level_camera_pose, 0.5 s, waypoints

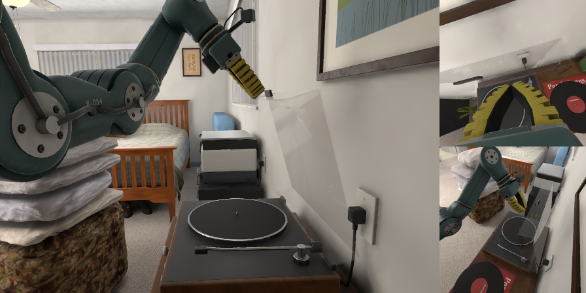R 83 -11 604, 65 76 2, 4 0 -100, 0. Camera 415, 0 17 99, 100 2 0
R521497401565576502504500400000

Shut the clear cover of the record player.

R545490402564577503504500400000
